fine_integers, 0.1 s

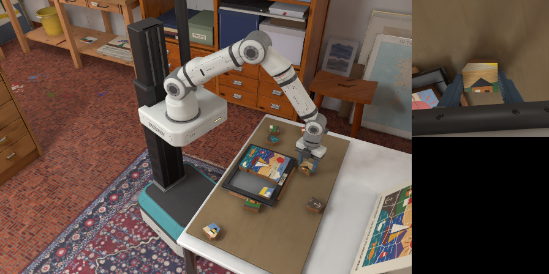R 611 211 39, 0 0 -100, 100 9 0, 53. Base. Camera 1089 -761 1078, -58 50 -65, 68 73 -4
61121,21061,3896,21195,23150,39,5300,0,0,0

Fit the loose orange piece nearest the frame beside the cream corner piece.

61090,20976,5784,21199,23150,47,4135,3,0,1
